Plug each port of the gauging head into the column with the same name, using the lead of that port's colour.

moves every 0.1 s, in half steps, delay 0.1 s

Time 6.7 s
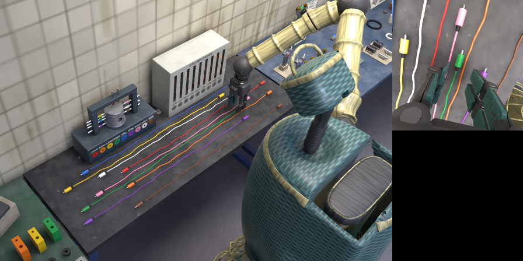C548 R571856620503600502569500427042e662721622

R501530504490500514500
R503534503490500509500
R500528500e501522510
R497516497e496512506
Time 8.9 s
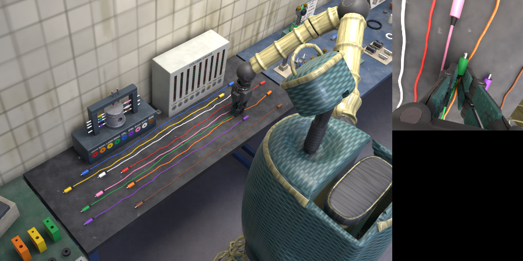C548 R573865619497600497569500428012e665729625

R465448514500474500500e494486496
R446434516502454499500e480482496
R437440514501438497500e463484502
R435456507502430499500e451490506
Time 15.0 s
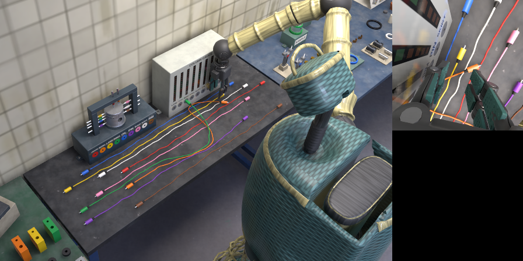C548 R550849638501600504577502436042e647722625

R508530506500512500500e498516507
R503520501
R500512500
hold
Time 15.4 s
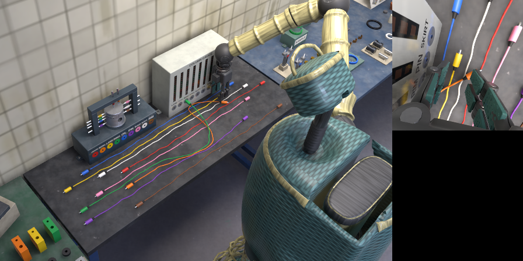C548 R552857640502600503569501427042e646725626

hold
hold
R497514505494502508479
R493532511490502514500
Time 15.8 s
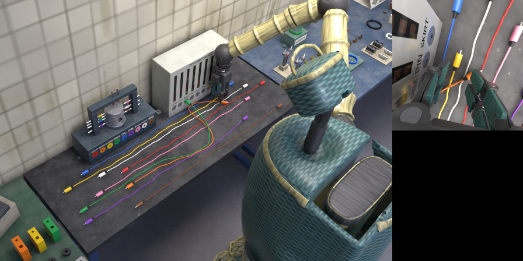C548 R552857640501600503569501427042e646725626

R495538510491502511500
R497532503e499526511
R497520497500500500500e496518508
R499512496e495508504
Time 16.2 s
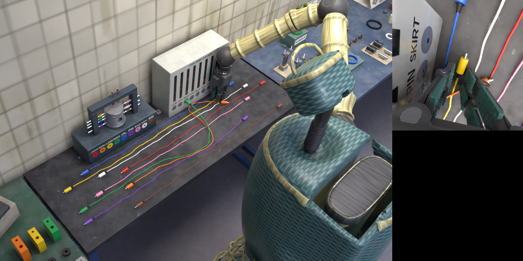C548 R551864641495600497568502426021e648732629

R501508497
hold
hold
R502506499500500500479
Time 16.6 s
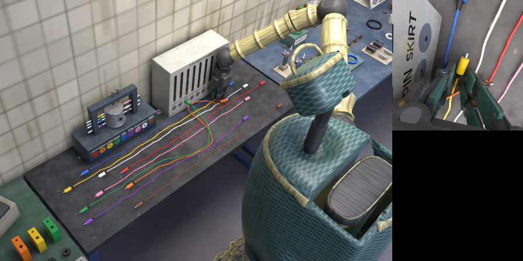C548 R550865641495600497568502426021e648733629

hold
R502506499502500499500
hold
hold
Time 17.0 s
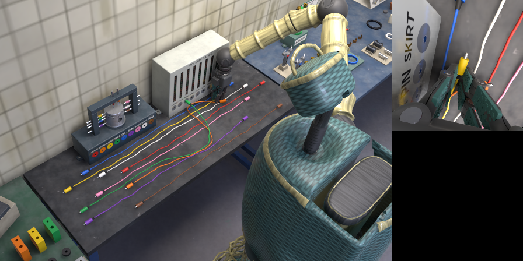C548 R551865641495600497568502426012e648734630

hold
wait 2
R504486494
R508466485499496498500
R498440463499480498500e521470487
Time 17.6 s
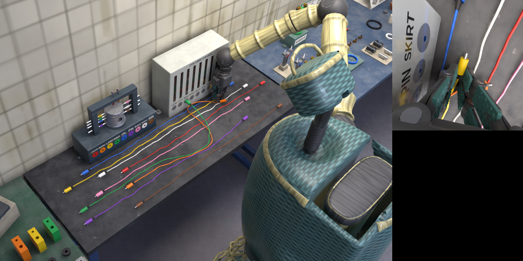C548 R551865641495600497568502426012e649733629

R485424442501462497500e510466484
R465436427503444495500e479466488
R446458421503430495500e452478495
R437480424501424497500e434488499
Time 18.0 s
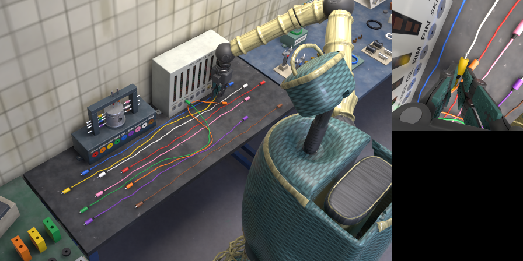C548 R548851630497600498585501447012e649726626

R434490429502424499500e430494500
R434494429503424501500e428496499
R436496427504424501500e427498497
R435498431504428501500e429502496
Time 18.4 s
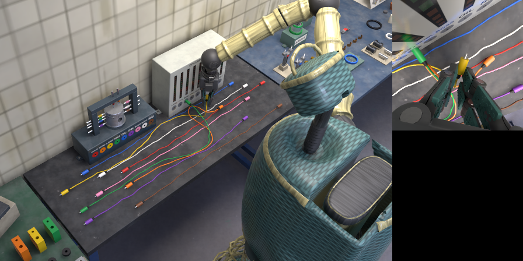C548 R534848614500600500600500502012e634723626

R437502439503434501500e431506495
R443508449501442502500e440510497
R449514460501450502500e447514499
R456522477501462502500
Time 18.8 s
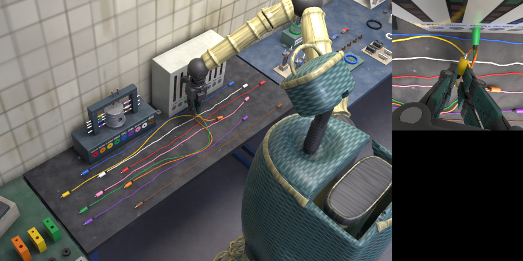C548 R521848600499600502586499551012e618724625

R465530489501474502500
R478528499501486502500
R489520504
R495508504
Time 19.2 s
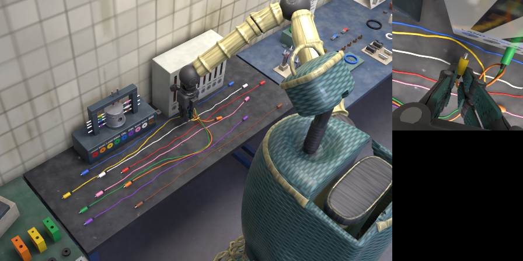C548 R513854597498600503573499568012e609728624

hold
hold
hold
hold
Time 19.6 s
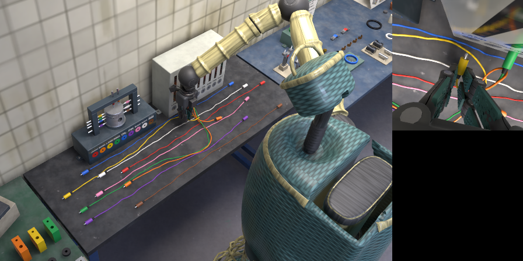C548 R512855597498600503573500568012e608729625

hold
hold
R494504506500498500500
R485506513
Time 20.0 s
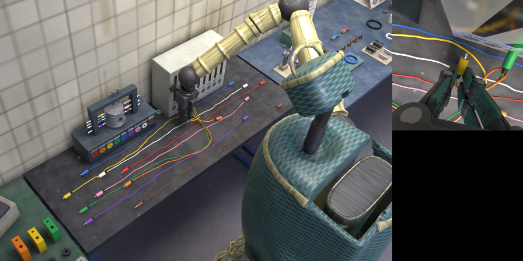C548 R512855597498600503573500568012e608729625

R485506513501498502500e495512504
R489502510e499510504
R492498507
R492498507
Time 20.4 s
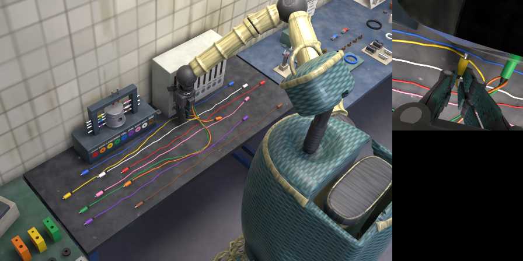C548 R510856600497600503572500569012e607731625

R494500506
R495500504
R497496503
R496494501
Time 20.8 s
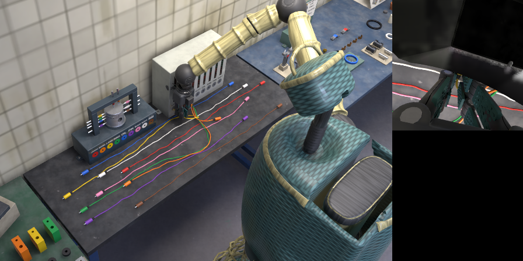C548 R508856601497600503572500569012e607731625

R496492501
R495490504503500503500
R492492507509500508500
R489494510515500514500
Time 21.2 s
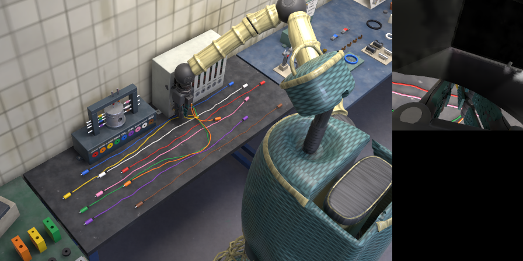C548 R508856602498600502572500569012e607731625

R485494513516500516500e502482493
R484492516515500514500e503486495
R484492516e501490496
R484494514507500508500e501492496
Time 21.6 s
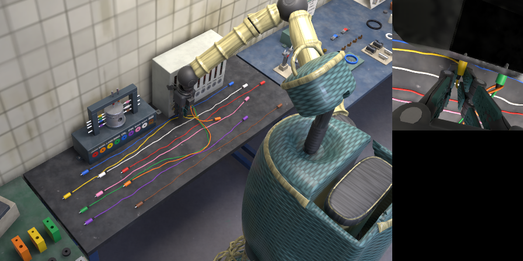C548 R507856602491599510572500569012e606729624

hold
R489494510
hold
hold
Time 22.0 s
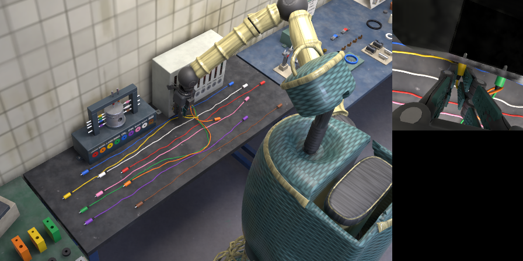C548 R507856603489599511572500569012e606728624

R493492504500500500500
R498492501495500497500
R498492501
R496494501503498503500
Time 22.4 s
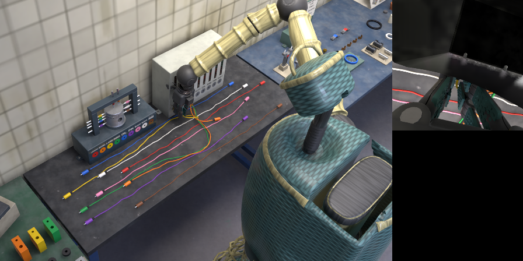C548 R507855603492599508572500569012e607729624

R494494502506500504500
R492494503506500504500
R492492507506500506500
R489492510509498510500
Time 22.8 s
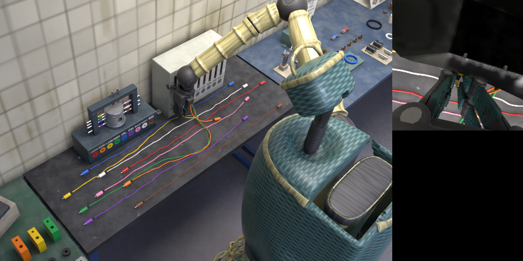C548 R507856603491599510572500569012e606728624

R487492511
hold
hold
R494492506
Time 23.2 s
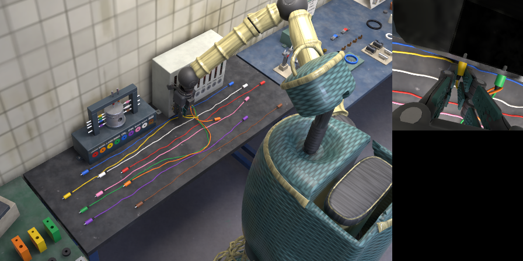C548 R507856603489599512572500569012e606727623

R498492501504500505510
R499492498
R499492498
hold
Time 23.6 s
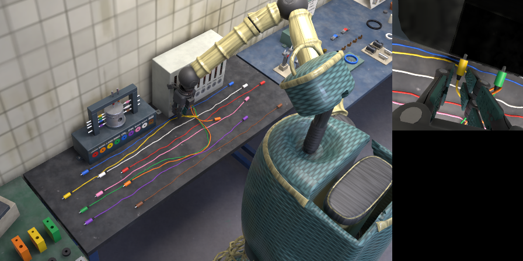C548 R507855603488598513572500569022e606726623

R502498499
R505482496501502502500e513492500
R510464492500508500520e520482498
R525454492499528498500e525470492
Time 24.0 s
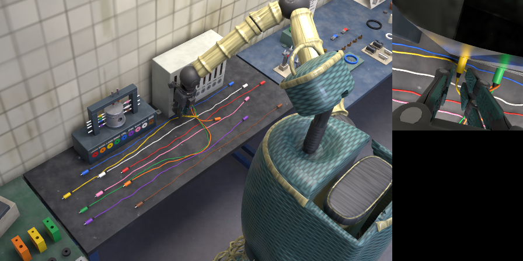C548 R507852603487598514573500568022e608725623

R540454493497550497500e528464489
R547466495495564497500e526468489
R548484499495572497500e520476491
R549498501494574496500e517484494
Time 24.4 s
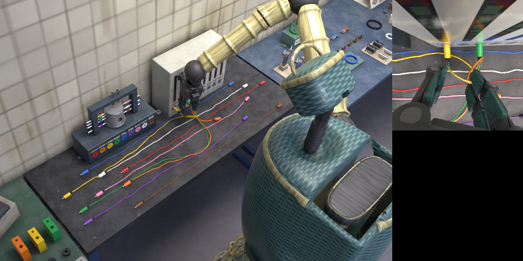C548 R516844601494599515594501535042e614718621

R545502502493574498500e518488496
R545504502494574500500e521492499
R547504501494574500500e525494500
R547506501494574500500e528494501
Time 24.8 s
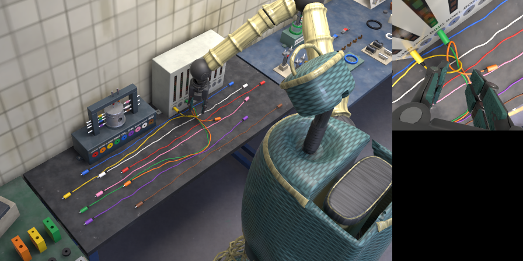C548 R526844602501599511598501479042e618715620

R545508502494572502500e530496501
R543510503496568501500e530496501
R540514501496564501500e528498501
R536518501497558503500e524500503
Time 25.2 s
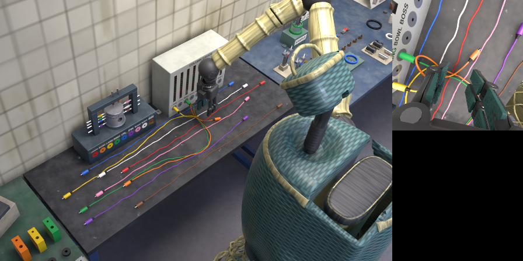C548 R536847602504600505573500432042e625714620

R528522501497548503500e518502503
R523530501499538503500
R517536501500526500500e482494496
R508532499500514500500e467484488
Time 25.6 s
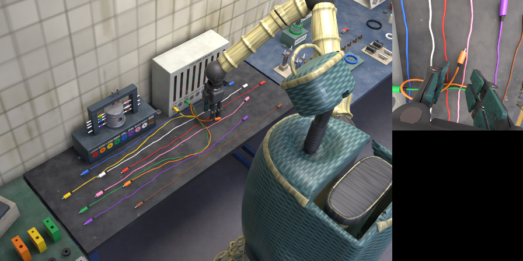C548 R543853603503600502546500411042e629715621

R502522499e466482486
Re480490492
R500502500
hold
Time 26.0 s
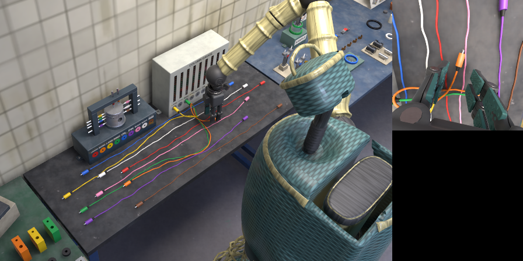C548 R543857603503600502543500410042e623712619

hold
R501512502496502508476
R504524505492502515500
R506528504494502513500
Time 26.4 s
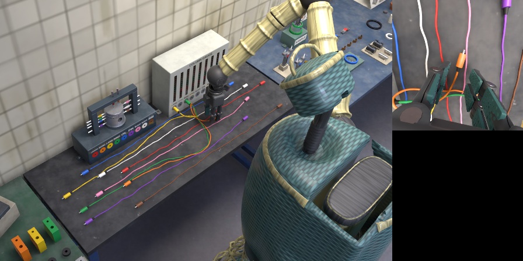C548 R543859603499600500542500409028e624713620

R501524502e496510506
R495516497e480500498
R496510499e482496496
R497504505e493498498
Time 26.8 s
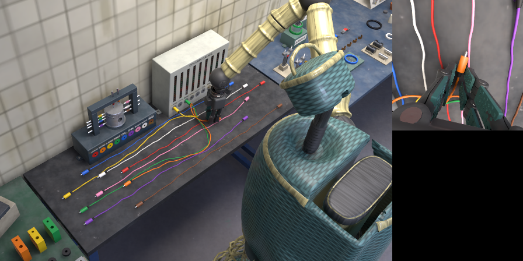C548 R543863604496600498542500409018e625716621

R497502511e498502501
R496508508
R496514501
hold
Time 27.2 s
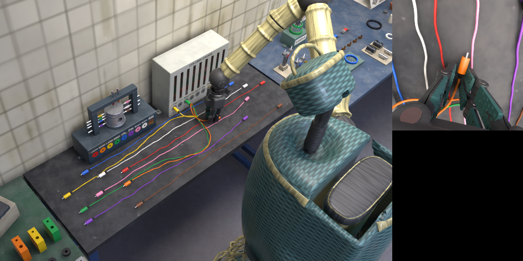C548 R543865605496600498542500409018e623716621

R498508501501500502482
hold
hold
hold
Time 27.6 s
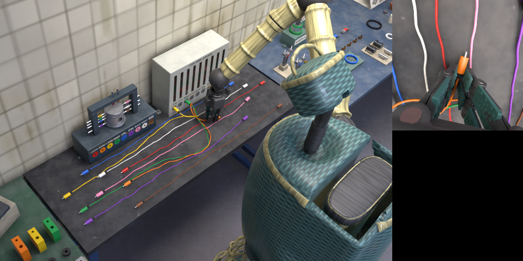C548 R543865605496600498542500409012e623716621

hold
hold
R503496503501498502500
R513484506501496502500
R531468511498492501500e561490501
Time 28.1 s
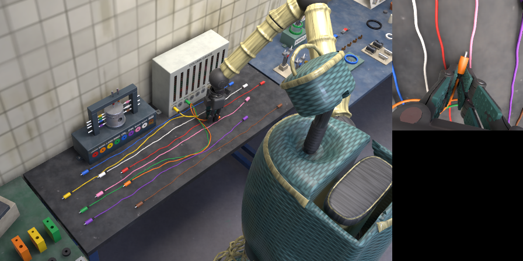C548 R543865605496600498542500409012e623716621

R551456515498490501500e586490499
R568464520500488500500e598492497
R578478525502484499500e600500496
R580486526499484498500e602508496
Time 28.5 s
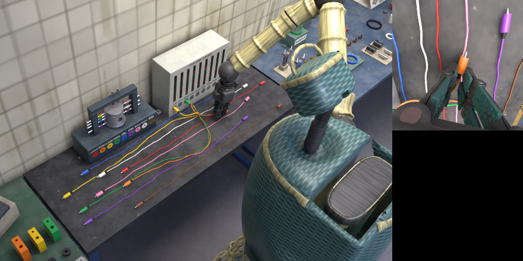C548 R551858608495600497547500412012e641714621

R581490528499484498500e601514494
R580496526499482498500e596516491
R574498526499482498500e589518489
R564498523501484497500e576516487
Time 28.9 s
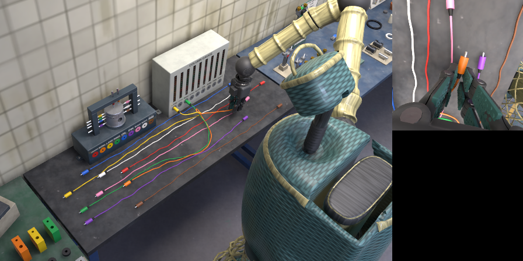C548 R569855615495600496558500419012e664717619

R555500520501486497500
R544500517502488499500
R534500514500490500500
R523498507499494498500e525508494
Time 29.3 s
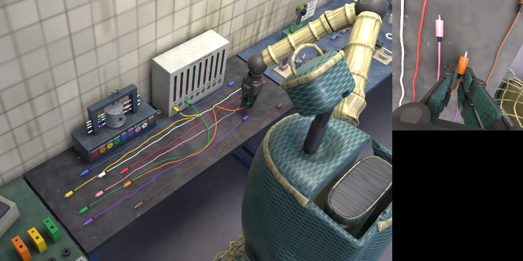C548 R584855620496600496568500427012e679721616

R514498504501496497500e516506497
R505500503e508502499
Re503502501
R500500500500500500500
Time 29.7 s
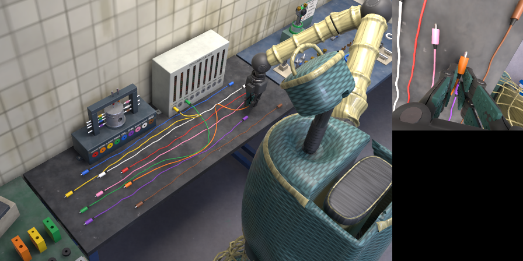C548 R588855622496600496571500429012e684722615

hold
hold
hold
hold
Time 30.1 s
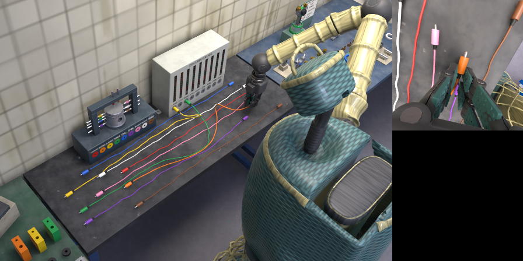C548 R588855622496600496571500429012e684723616

R486494503500490500500
R472490509500478500500
R451484516500464500500
R435480521500448500500
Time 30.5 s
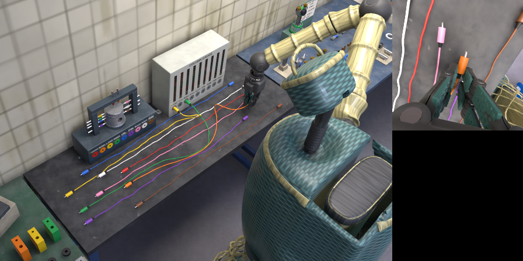C548 R585854623497600496576500435012e681722616

R423476521502438499500e434500522
R415476516503432501500e431504521
R416480507503430501500e428500518
R417482496503430501500e427500516
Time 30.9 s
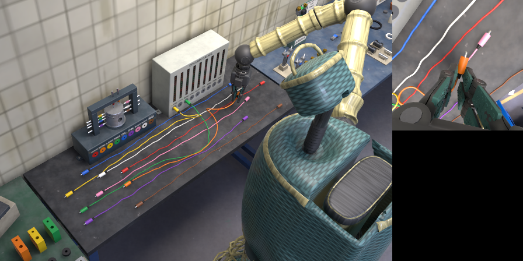C548 R569849627500600496597499475012e666721621

R418484483503430501500e429500513
R422490469503430503500e432500510
R427496457501434504500e433500507
R434502452501440502500e434500505
